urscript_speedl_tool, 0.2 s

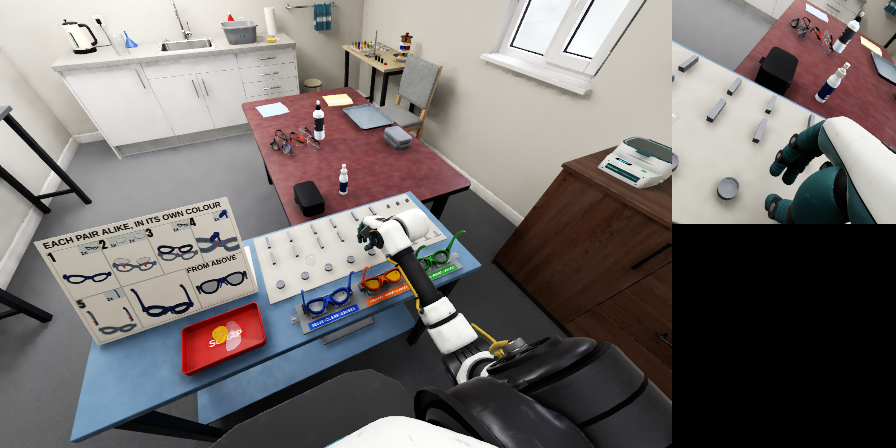R 93 631 503, -20 98 -1, -31 -5 95, 16, tips 15 31 124, 24 62 126, 6 63 125, -10 40 66, -21 39 59. Base. Head -23 47. Camera 714, 0 73 68, 100 0 0

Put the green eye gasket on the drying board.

speedl(in_tool([-0.010, -0.001, 0.000, 0.00, 0.00, 0.00]), a=5)
rq_move(212)
set_thumb([0.000, 0.000, 0.000])
set_index([0.000, 0.000, 0.000])
set_middle([0.000, 0.000, 0.000])
set_ring([0.000, 0.000, 0.000])
set_little([0.000, 0.000, 0.000])
set_base([-0.021, -0.152, 0.01])
set_head([0.00, 0.00])
